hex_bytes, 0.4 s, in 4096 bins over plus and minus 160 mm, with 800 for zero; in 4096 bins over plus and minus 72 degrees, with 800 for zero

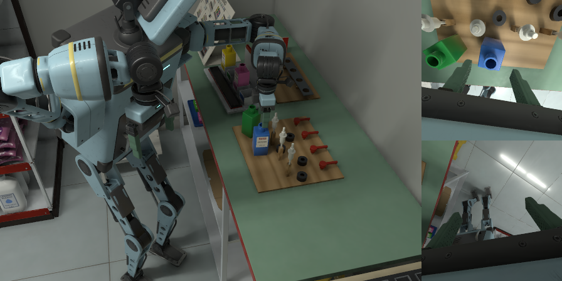R -140 662 747, 0 100 0, -56 0 -83, 110. L 182 918 1146, 1 100 1, 7 1 -100, 67. Base. Camera 1091, 0 67 75, 100 0 0

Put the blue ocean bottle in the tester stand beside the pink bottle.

8008008008008008000007FC7F88907F980280063A800800800
